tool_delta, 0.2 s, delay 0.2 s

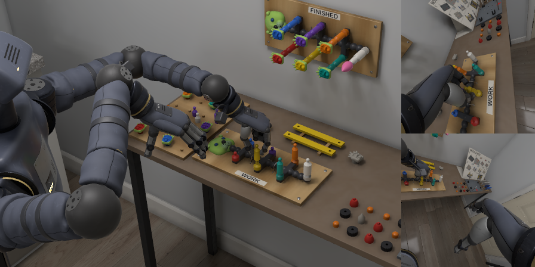R -117 881 1168, 0 100 0, 100 0 5, 96, tips 15 -12 123, 21 106 124, 4 106 125, -13 107 122, -28 104 102. L 79 1120 1461, 0 100 -1, -100 0 8, 4, tips 16 -33 124, 16 -59 125, 6 -45 63, -10 -43 56, -22 -42 51. Base. Camera 1205, -4 58 81, 100 7 0

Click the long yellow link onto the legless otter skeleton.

R500500500 L500500511500500500496t500495499i500504499m500500500r500500500l501501501 B500500500
